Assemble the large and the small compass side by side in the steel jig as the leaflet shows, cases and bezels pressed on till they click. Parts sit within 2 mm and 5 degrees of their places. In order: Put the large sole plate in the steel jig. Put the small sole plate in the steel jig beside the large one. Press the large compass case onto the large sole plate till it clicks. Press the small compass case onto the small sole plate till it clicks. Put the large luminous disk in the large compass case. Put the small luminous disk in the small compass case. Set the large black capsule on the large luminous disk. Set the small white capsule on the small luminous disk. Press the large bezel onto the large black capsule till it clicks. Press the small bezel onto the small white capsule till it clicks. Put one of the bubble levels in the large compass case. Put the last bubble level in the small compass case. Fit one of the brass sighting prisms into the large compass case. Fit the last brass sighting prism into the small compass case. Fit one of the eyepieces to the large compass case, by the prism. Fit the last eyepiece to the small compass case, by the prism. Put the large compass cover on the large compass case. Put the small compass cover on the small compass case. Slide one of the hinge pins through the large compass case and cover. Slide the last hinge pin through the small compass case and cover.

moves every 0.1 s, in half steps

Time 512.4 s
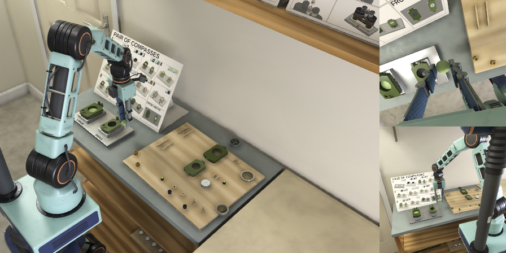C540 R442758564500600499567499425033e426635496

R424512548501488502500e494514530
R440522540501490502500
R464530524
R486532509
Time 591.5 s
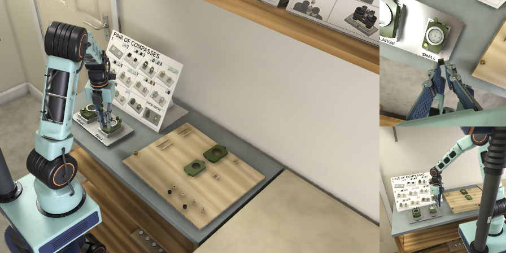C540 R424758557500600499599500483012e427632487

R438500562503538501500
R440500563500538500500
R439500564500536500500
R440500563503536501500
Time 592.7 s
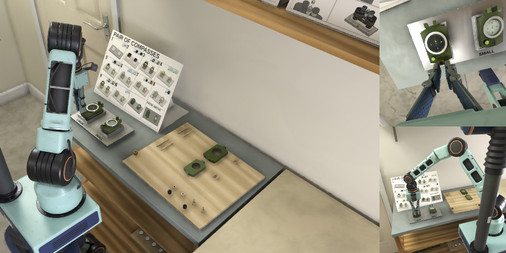C540 R395763586500600499572499430012e417645515

R500504500
hold
hold
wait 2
R500508500
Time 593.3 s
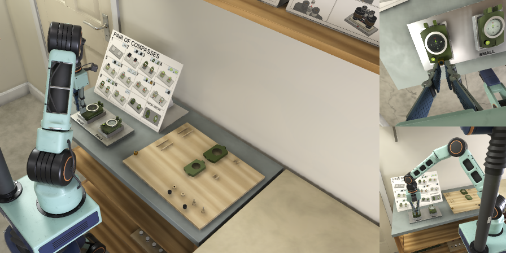C540 R395763586500600499572500431012e417646515

R500516500
R500516500
R500512500
R500508500
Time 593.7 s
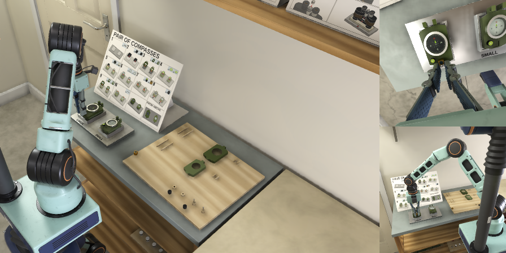C540 R395767586500600499572499431012e417647516

R500506500
hold
R500504500
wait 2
R500500500
R500498500
hold
R500502500
R498504501
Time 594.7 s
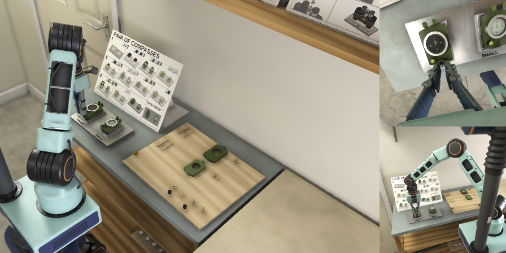C540 R395767586500600499572499431012e417647516

R500506500
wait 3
R500500500
R500498500
hold
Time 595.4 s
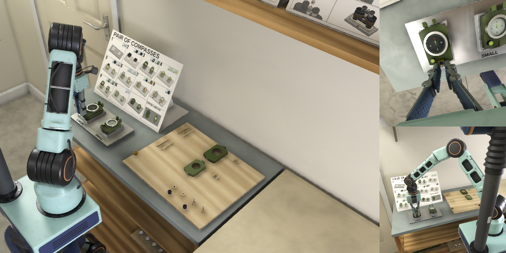C540 R395767586500600499572499431012e417647516

R501500502498500501500
R501504502
R500506500
hold
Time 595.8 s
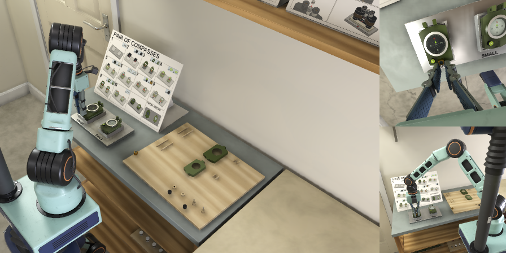C540 R395767586500600498572499431012e417647517

hold
hold
R500506500
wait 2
R499504498
hold
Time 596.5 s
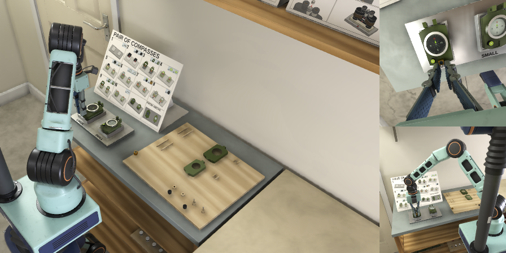C540 R395767586500600498572499431012e417647517

hold
R498504501
hold
R501504502
R501506502501500502500
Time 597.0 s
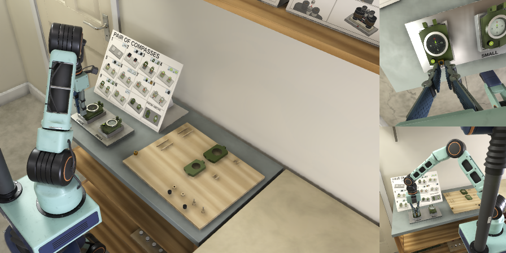C540 R395767586500600498572499431012e417647517

R503504501
R502504499
hold
R500502500
R500504500
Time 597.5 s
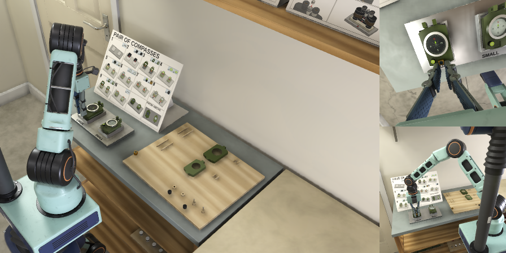C540 R396767586499600498572500431012e418647517

hold
R500506500
R500508500499500503500
hold
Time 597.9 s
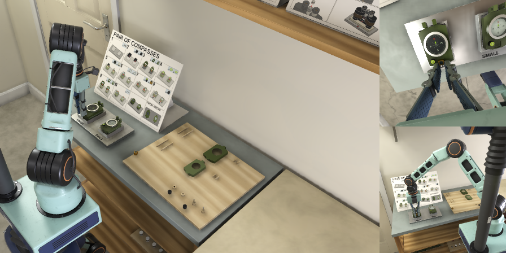C540 R396767586498600499572500431012e418647517

R500506500
hold
R500504500
hold
R499504498
hold
R497506499
R498504501
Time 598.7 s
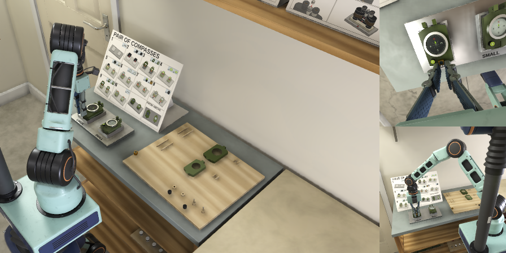C540 R396767586498600499572500430012e418647517

hold
R499506503
R501506502
R503504501
hold
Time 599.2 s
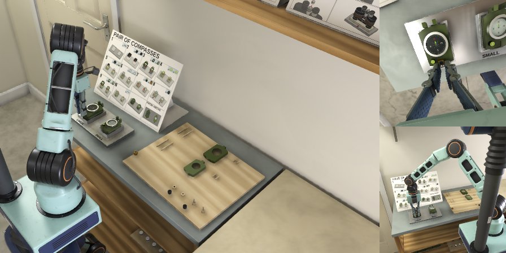C540 R396767586498600498572500431012e418648517

R502504499
R504506499
R503504497
hold
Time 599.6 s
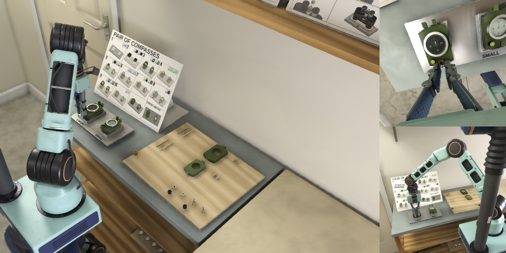C540 R396767586498600499572501431012e418647517

R502506495
R500506496
R499504496
R498504494
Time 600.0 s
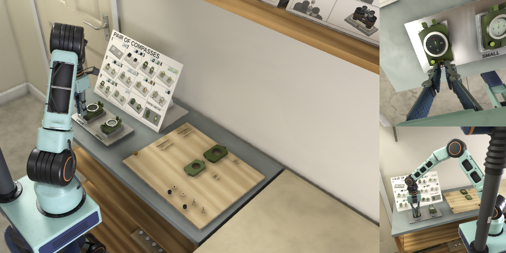C540 R396767586498600499572501431012e418647517

R496506495
R497506497
R496504500
R496506501
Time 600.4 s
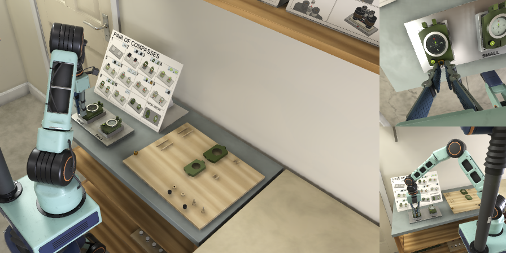C540 R395767586498600498572500430012e418647517

hold
R500504504
hold
R500506506
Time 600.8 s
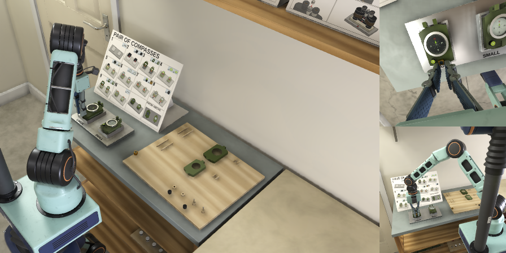C540 R395767586498600498572500430012e418648517

R503506503
R505504502
R507504502
hold
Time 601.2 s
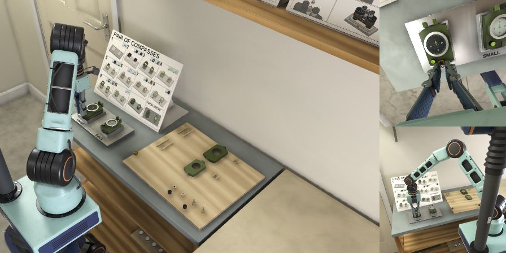C540 R395767586497600498572501431012e418648517

R509506501
R512506498
hold
R508504499
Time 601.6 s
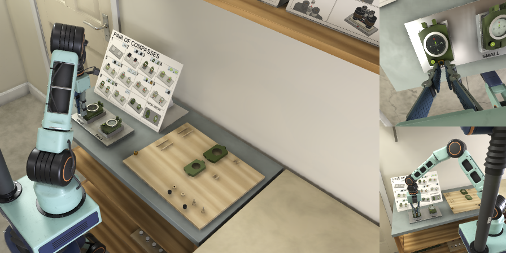C540 R396767586497600498572501431012e419647517

R506504498499500498500
R504504499499498498500
R502506499
R499506498499498498500
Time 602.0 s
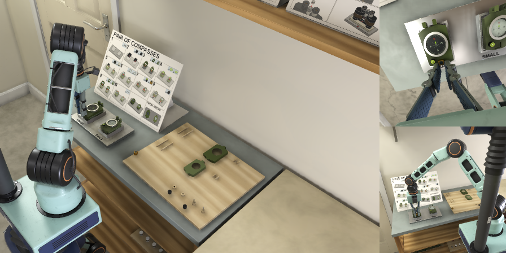C540 R396767586498600498573501431012e418647517

R499504498
hold
R499504498
hold
R499506496
R496506495
hold
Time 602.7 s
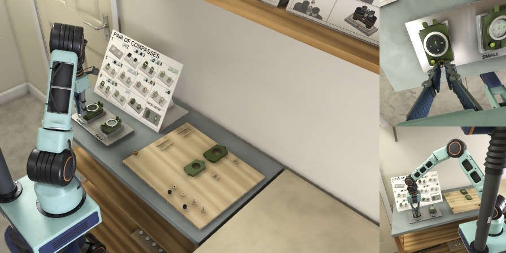C540 R396767586498600499573501432012e418647517

R494504496
R494504496
R492504497
R491506499
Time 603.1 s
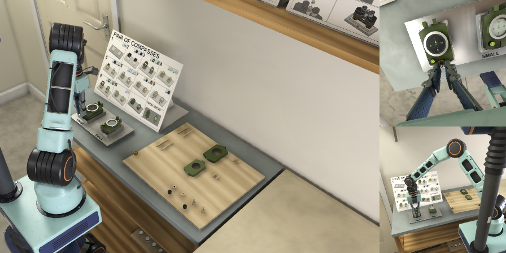C540 R395767585499600499573500432012e417647517

R491504499499500503500
R489504500
R488504502
hold
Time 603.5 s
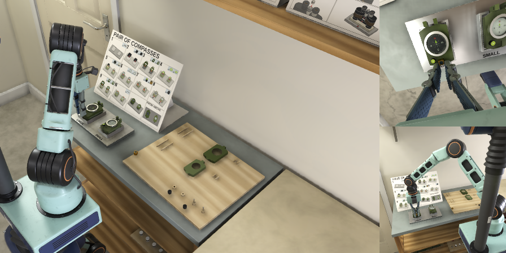C540 R395767586499600498573500431012e417647517

R492506501
R494504502
R496504501501500502500
R496504501501502502500
R498504501
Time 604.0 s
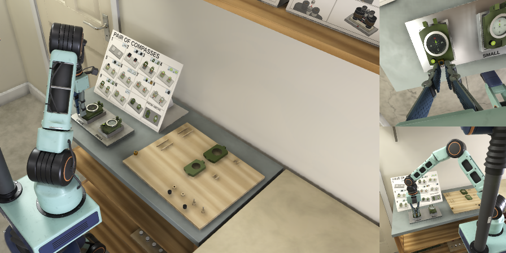C540 R395768586498600499572500431012e417647517

R500504500498502501500
hold
R501506497
R500504500
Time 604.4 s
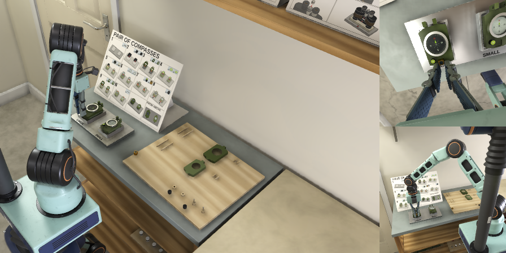C540 R395768586498600498572500430012e418647517

R503504501500500500500
R504506499
hold
R506504498
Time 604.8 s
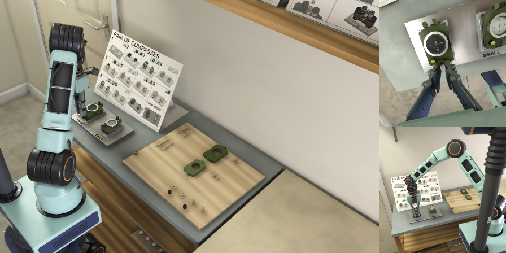C540 R395768586498600499572501430012e418647517

R505504496
hold
R499506498500504500500
R500504496
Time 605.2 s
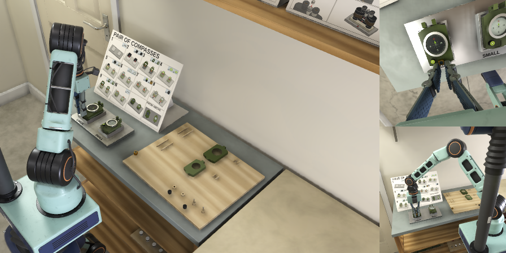C540 R396768586498600499571501429012e418647517

R500504496498498501500
R499506496497494499500
R498506494497494499500
R498504494498500501500
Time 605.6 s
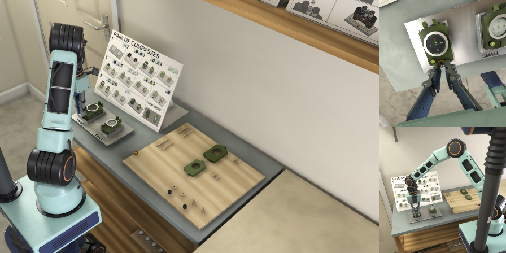C540 R395768586498600499573501431012e418647517

R499504496498506501500
R497506497498506501500
R499506496498500501500
R499506498498494501500
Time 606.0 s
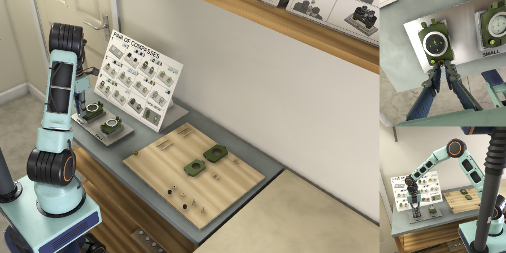C540 R395768585498600499571501429012e418647517

hold
R497504499
R499504498500504500500
R500506500500506500500
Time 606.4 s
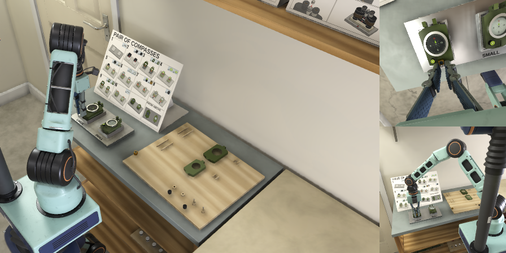C540 R395767585498600499571501430012e418647517

hold
R500504500498496501500
R502504499500492500500
R501504497500496500500
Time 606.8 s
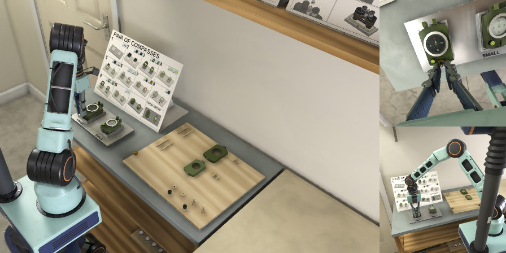C540 R395767586497600499572501431012e418647517

R501506497500504500500
R501504497497508499500
hold
R499506496500498500500
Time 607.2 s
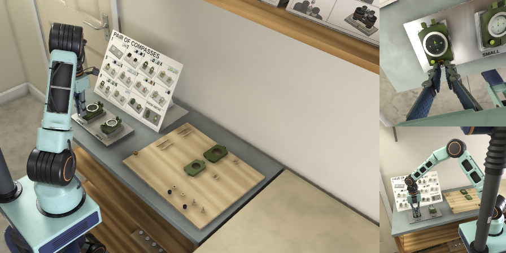C540 R395767586498600499570500429012e417647517

R499506496500492500500
R499504496
R499504496498502501500
R497506499498508501500
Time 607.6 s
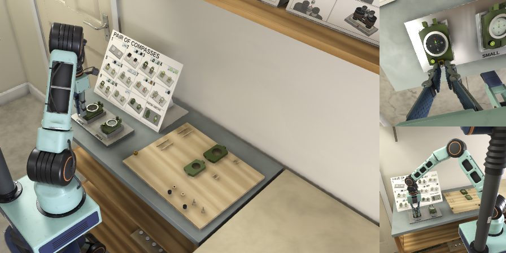C540 R395768585498600499572501430012e418647516

hold
R497504499498498501500
R498504501500494500500
R498506501500494500500
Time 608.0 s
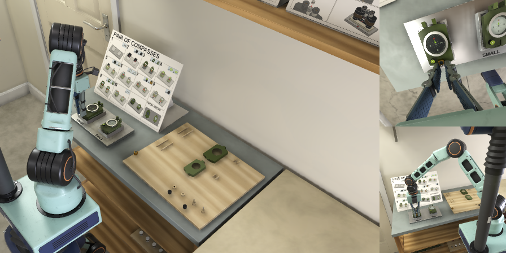C540 R395768586498600499572501430012e417647517

R498506501500498500500
R501504502498506501500
hold
R503504501
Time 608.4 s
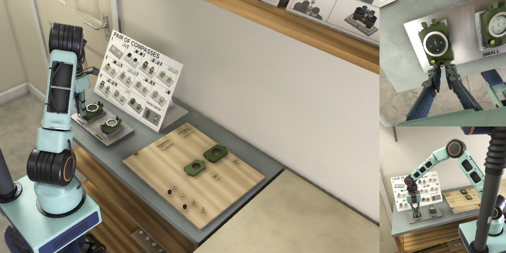C540 R395767586498600498571500429012e417647517

R504506499500496500500
R506504498500492500500
R503504497500496500500
R503504497500504500500
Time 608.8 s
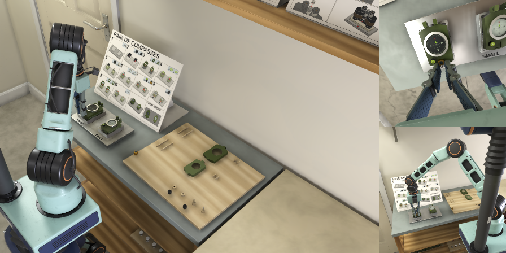C540 R396767586497600499573501431012e418647517

R502506495499508498500
R500504494
R500504494497498499500
R500506494498492501500
